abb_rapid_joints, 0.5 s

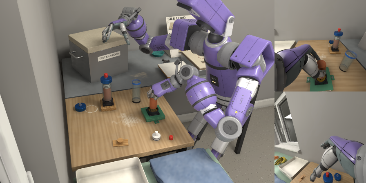R joints 36 63 39 124 -88 70 -135, 441 -302 361, 36 70 -62, 92 -17 35, 96, tips 15 -12 123, 21 106 124, 4 106 125, -13 107 122. L joints 75 22 -62 137 30 -90 90, 371 -99 125, -9 -54 -84, -99 16 1, 20, tips 15 -24 124, 15 -71 125, 7 -45 62, -10 -43 56. Torso joints 414. Base. Camera 1072 714 818, -50 -68 -53, -81 59 0
T_ROB_R: MoveAbsJ [36.1,62.7,38.6,123.8,-87.8,70.3,-134.7], vmax, fine, tool0;
T_ROB_R: g_MoveTo 96.0;
T_ROB_R: Set_thumb [14.9,-12.0,123.1];
T_ROB_R: Set_index [21.1,105.6,124.2];
T_ROB_R: Set_middle [3.9,106.3,125.3];
T_ROB_R: Set_ring [-12.5,106.7,121.6];
T_ROB_L: MoveAbsJ [74.8,21.6,-62.1,137.4,29.8,-89.9,89.9], vmax, fine, tool0;
T_ROB_L: g_MoveTo 19.5;
T_ROB_L: Set_thumb [14.8,-23.7,124.0];
T_ROB_L: Set_index [14.7,-71.0,125.2];
T_ROB_L: Set_middle [6.5,-45.3,62.5];
T_ROB_L: Set_ring [-10.0,-42.8,55.6];
Set_torso [413.7];
Set_base [0.0,0.0,0.0];

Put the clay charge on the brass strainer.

T_ROB_L: MoveAbsJ [73.3,22.0,-63.9,136.7,27.2,-88.4,89.2], vmax, fine, tool0;
T_ROB_L: g_MoveTo 4.0;
T_ROB_L: Set_thumb [15.8,-34.2,121.6];
T_ROB_L: Set_index [16.6,-59.1,122.7];
T_ROB_L: Set_middle [6.6,-44.5,63.0];
T_ROB_L: Set_ring [-10.0,-42.4,56.0];
